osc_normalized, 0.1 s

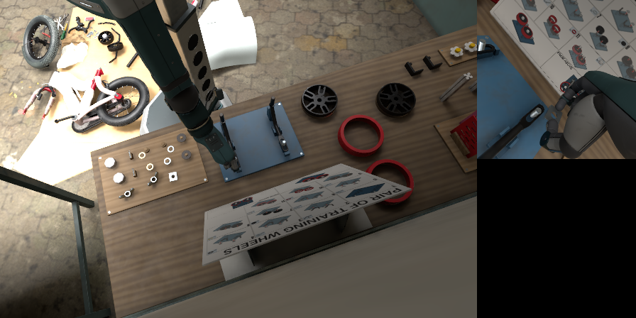R 235 526 60, -4 2 -100, 40 91 0, 10, tips 18 29 106, 18 64 108, 6 45 63. Base. Camera 417 752 825, -25 -25 -94, -55 83 -7

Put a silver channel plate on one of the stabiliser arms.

[-0.114, 0.090, -0.001, 0.004, 0.012, 0.052, 1.00, 0.000, 0.000, 0.000, 0.000, 0.000, 0.000, 0.000, 0.000, 0.000, 0.000, 0.000, 0.000]
